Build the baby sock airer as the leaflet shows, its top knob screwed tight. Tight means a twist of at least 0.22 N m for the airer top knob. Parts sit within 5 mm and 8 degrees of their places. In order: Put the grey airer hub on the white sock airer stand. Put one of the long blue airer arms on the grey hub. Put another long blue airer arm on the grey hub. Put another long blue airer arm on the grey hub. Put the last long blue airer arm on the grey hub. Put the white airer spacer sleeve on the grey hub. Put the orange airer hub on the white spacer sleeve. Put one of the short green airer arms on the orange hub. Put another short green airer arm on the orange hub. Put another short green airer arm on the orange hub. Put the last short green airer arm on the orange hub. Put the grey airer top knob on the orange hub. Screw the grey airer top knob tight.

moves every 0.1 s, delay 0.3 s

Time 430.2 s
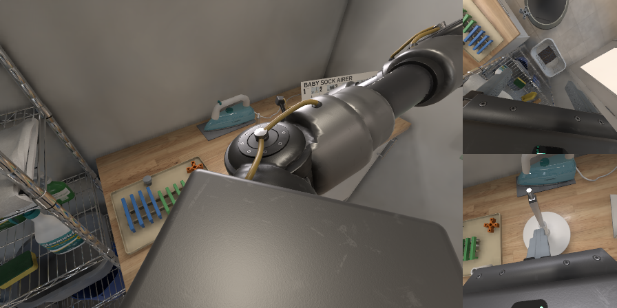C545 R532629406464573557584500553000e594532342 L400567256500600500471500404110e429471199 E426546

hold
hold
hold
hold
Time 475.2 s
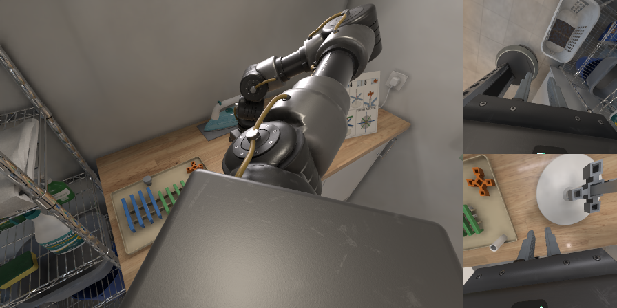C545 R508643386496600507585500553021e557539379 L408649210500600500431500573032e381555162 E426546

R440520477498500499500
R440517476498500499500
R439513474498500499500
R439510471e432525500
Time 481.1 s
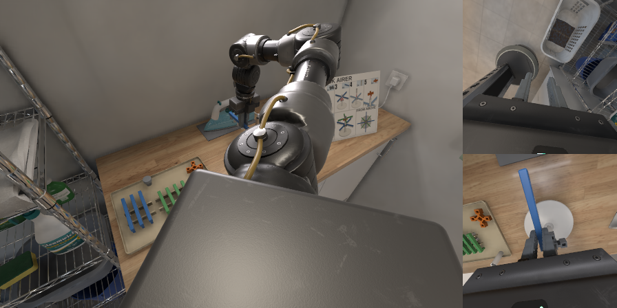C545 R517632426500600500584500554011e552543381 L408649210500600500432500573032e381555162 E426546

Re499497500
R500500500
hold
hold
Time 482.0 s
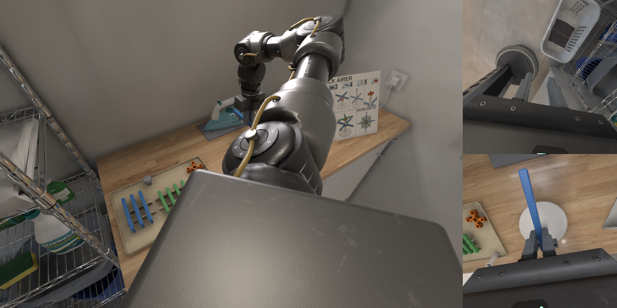C545 R519632427500600500584500554011e553540381 L408649210500600500432500573032e381555162 E426546

R500505500
R500505500
R500506500
R500506500
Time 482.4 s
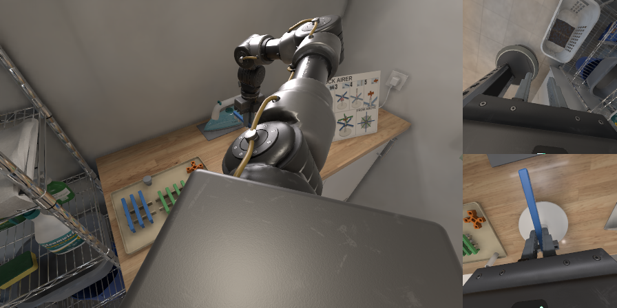C545 R519634427500600500584500554011e552541381 L408649210500600500432500573032e381555162 E426546

R500505499
R500505499500500500510
hold
hold
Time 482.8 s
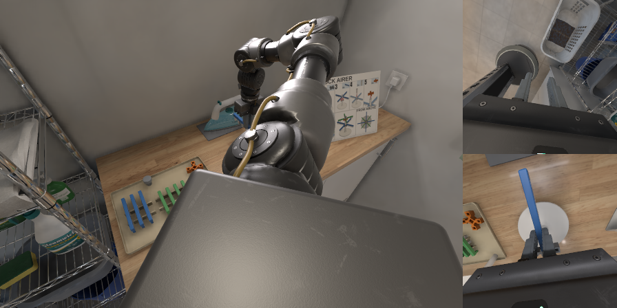C545 R519637427500600500584500554011e551541382 L408649210500600500431500573032e381555162 E426546

hold
hold
R500500500
hold
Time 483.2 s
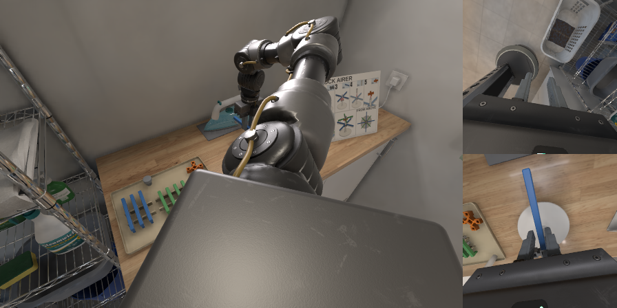C545 R519638427500600500584500554021e551542382 L408649210500600500431500573032e381555162 E426546

hold
R500493500
R499485499
R494482495
R486484489
R472495479
R460506470
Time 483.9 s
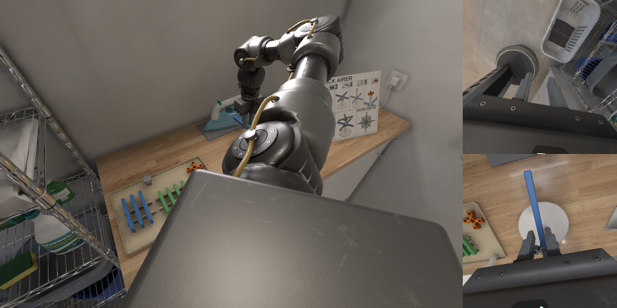C545 R518633426500600500584500554021e552540381 L408649210500600500432500573032e381555162 E426546

R452518463
R449524461
R451530460
R453534459
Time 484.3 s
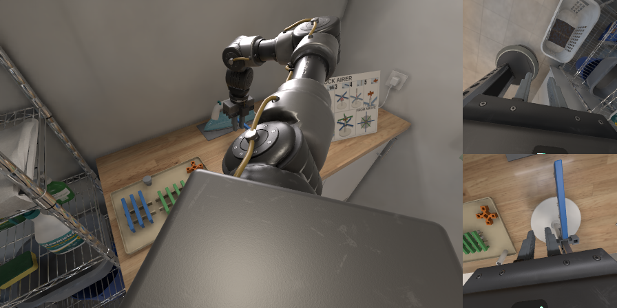C545 R504635416500600500584500554021e549542383 L408649210500600500432500573032e381555162 E426546

R455535457
R454533456
R454528454500501500500
R452522453
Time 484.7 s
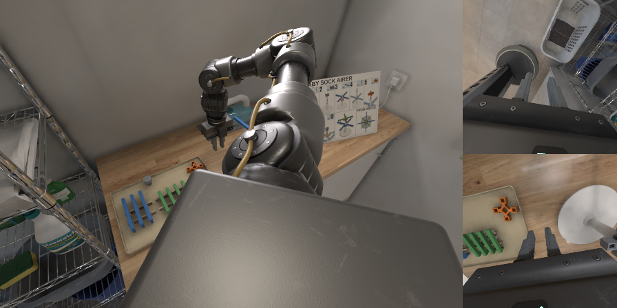C545 R484648400500600500584500554021e536551387 L408649210500600500432500573032e381555162 E426546

R451515452e451524501
R449509451e446522498
R448504451e442521494
R448503451499501500500e440516491
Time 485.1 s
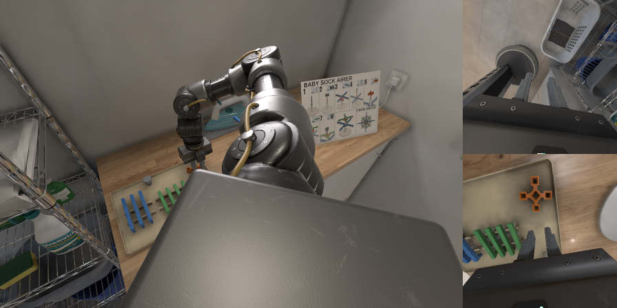C545 R465658381500600500585500553021e518562389 L408649210500600500432500573032e381555162 E426546

R450501454e438506488
R452500457e438499485
R460500463e446496484
R467501470e457499484
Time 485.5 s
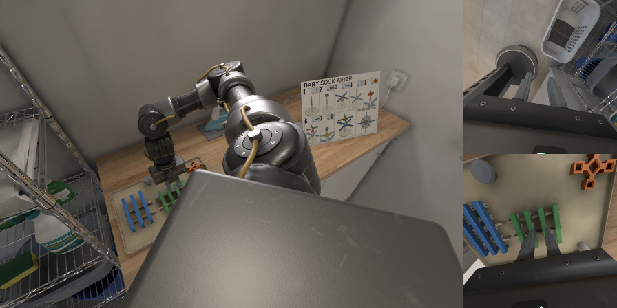C545 R446659364500600499585500552021e500568387 L409649210500600500431500573032e381555162 E426546

R477503478
R485505485
R492505492
R496503497
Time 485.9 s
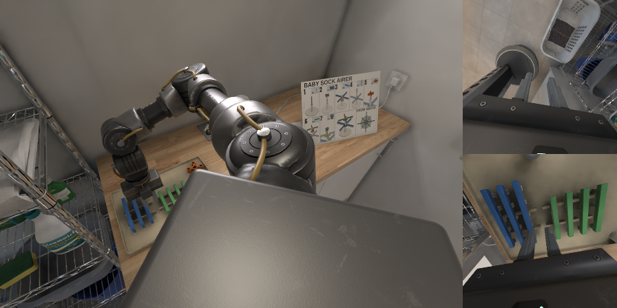C545 R429660350500600499585500552021e476568381 L409649210500600500432500573032e381555162 E426546

hold
hold
hold
R500504500501500500500
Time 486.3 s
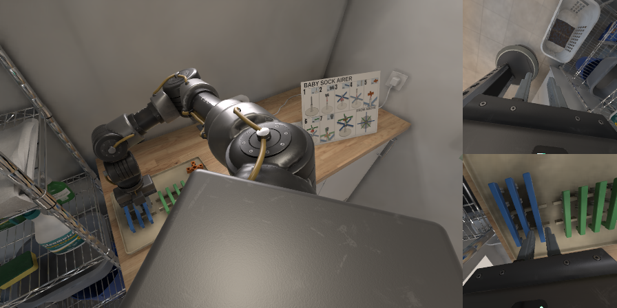C545 R427661347500600499585500552021e473569379 L409649210500600500432500573032e381555162 E426546

R499508501
R499514501
R499516501
R500514500
R500509500
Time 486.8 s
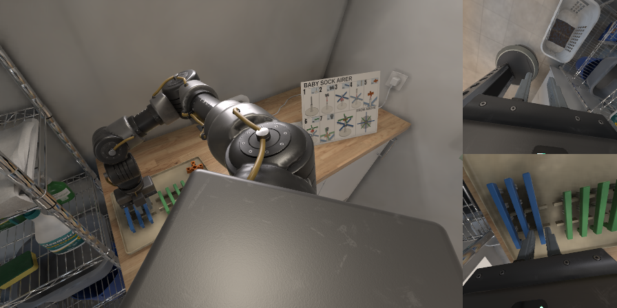C545 R426664348500600500585500552021e472571378 L408649210500600500431500573032e381555162 E426546

hold
hold
hold
R500500500500500501479
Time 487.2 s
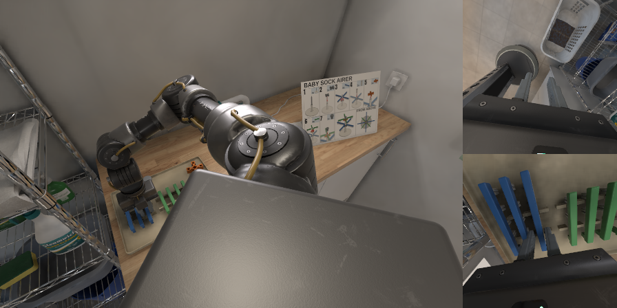C545 R426669348500600500585500552021e472573377 L408649210500600500431500573032e381555162 E426546

hold
hold
hold
hold
hold
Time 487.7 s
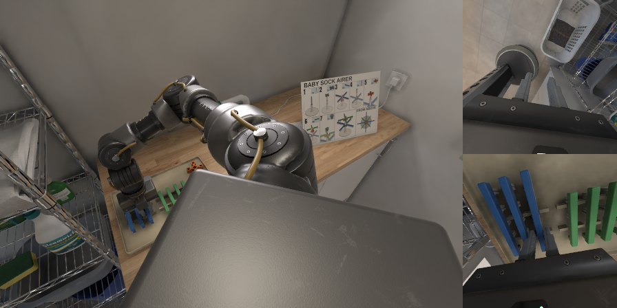C545 R426669348499600500585500552012e472573377 L408649210500600500432500573032e381555162 E426546

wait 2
R500493500
R501484500500501500500
R503474502500503500500e503483506
R509468504500508500500e506474509
R525465512500519499500e519467515
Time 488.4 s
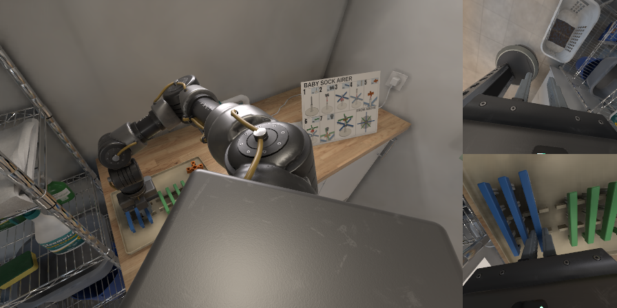C545 R426667348499600500585501552011e473572378 L409649210500600500432500573032e381555162 E426546

R543467520500531499500e541469522
R556472526499541500500e558476523
R562478529499548500500
R563483529499552499500
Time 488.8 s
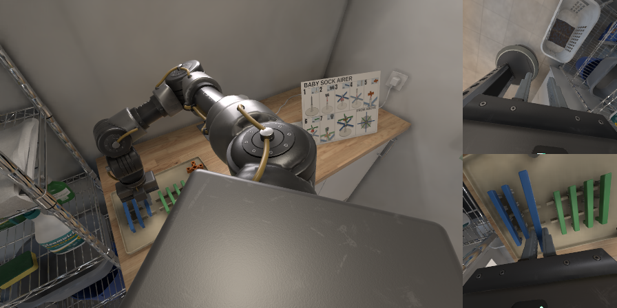C545 R431656350499600501591500541011e477563382 L409649210500600500432500573032e382555162 E426546

R563485529500555499500
R562487527500556499500
R561489526500557500500
R561491525500557500500
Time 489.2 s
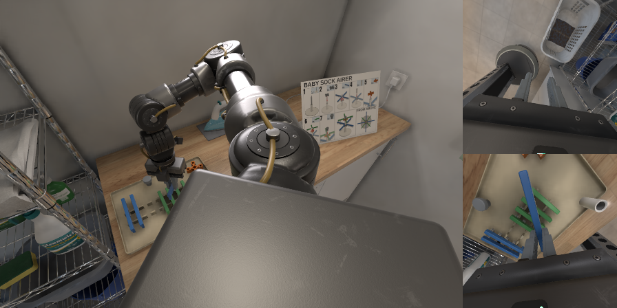C545 R457645362499600500595501468011e510554390 L408649210500600500432500573032e381555162 E426546

R561491526500557500500
R562491527499558499500
R562491528499558499500
R561490530500555500500e559479471
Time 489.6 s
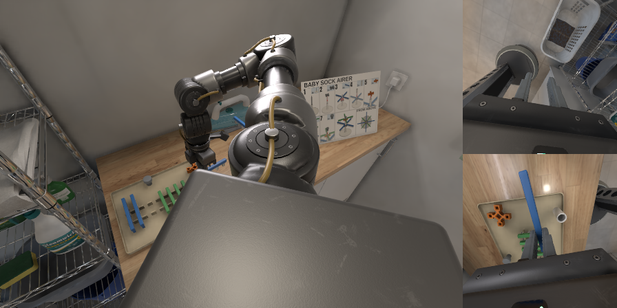C545 R483641372499600500543501410011e541550386 L408649210500600500432500573032e381555162 E426546

R561488532500553500500e551471470
R558486534501549500500e539473472
R553486534501543499500e531482476
R545489531500533499500
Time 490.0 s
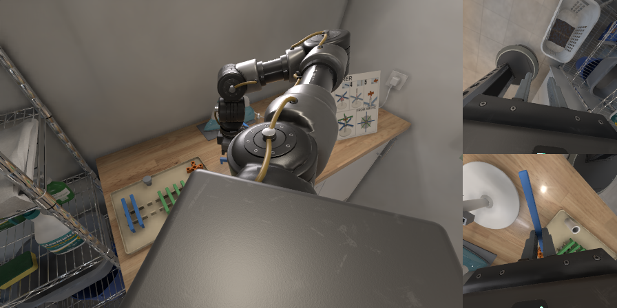C545 R508637384500600500466500406011e565542374 L408649210500600500431500573032e381555162 E426546

R536492527500524500500
R527496521500515500500
R518498514501508500500
R509500507
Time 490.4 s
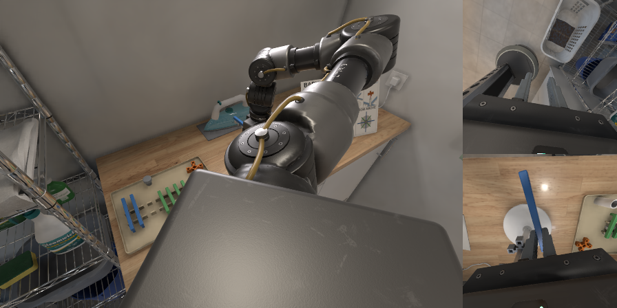C545 R528632397500600500421500439011e575536366 L408649210500600500432500573032e381555162 E426546

R504501502
R501501500
hold
hold
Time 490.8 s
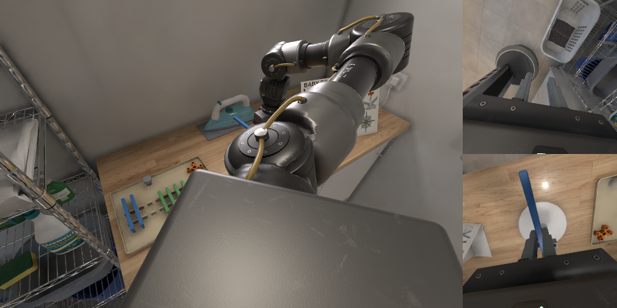C545 R535631402500600500415500447011e576536365 L408649210500600500431500573032e381555162 E426546

R500501500499500500500
R500503500
R500505500
R499506500
R499506500
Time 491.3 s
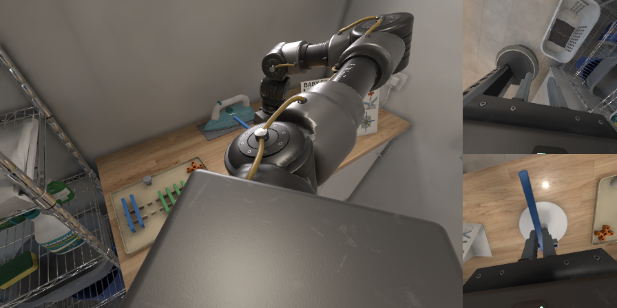C545 R535632402500600500415500447011e576536365 L408649210500600500432500573032e381555162 E426546

R500506500
R500506500
R500506500
R500506500
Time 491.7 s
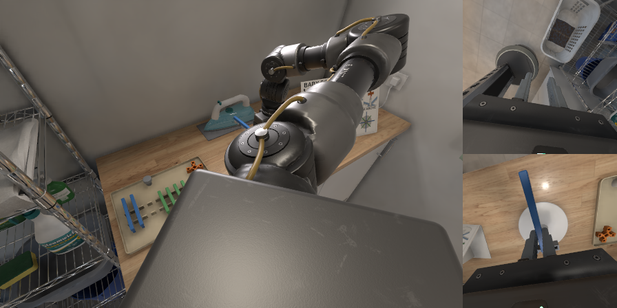C545 R535634402500600500415500447011e576537366 L408649210500600500432500573032e381555162 E426546

R500506500
R500504500500500500510
R500502500
hold
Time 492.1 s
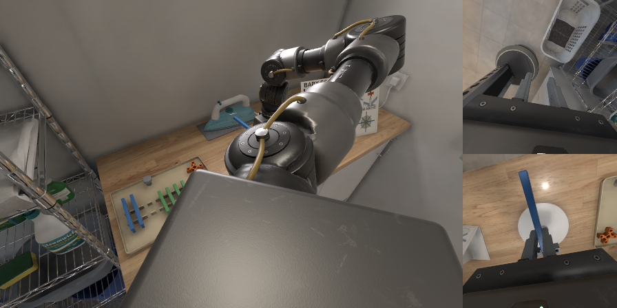C545 R535637402500600500415500447011e575538366 L408649210500600500432500573032e381555162 E426546

hold
hold
hold
hold
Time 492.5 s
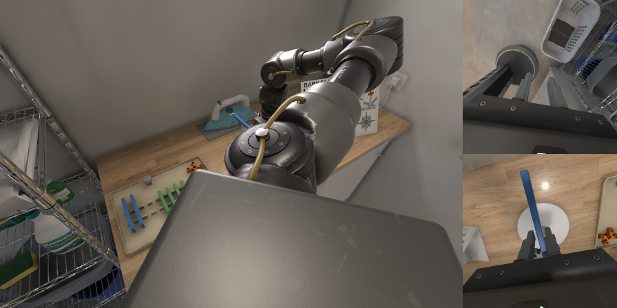C545 R535638402500600500415500447021e575538367 L408649210500600500432500573032e381555162 E426546

hold
hold
R500493500
R499486499
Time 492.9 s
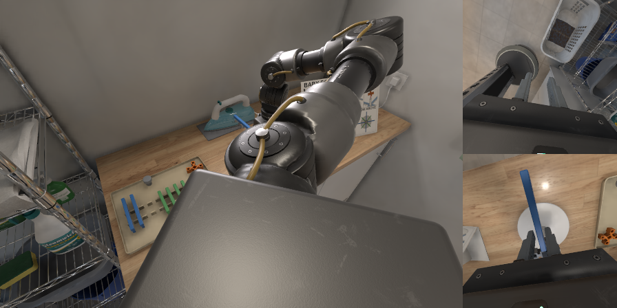C545 R535638402500600500415500447021e575538367 L408649210500600500431500573032e381555162 E426546

R496482496500499500500
R489484490500496500500e502498498
R477494479500487500500
R465506471500478500500
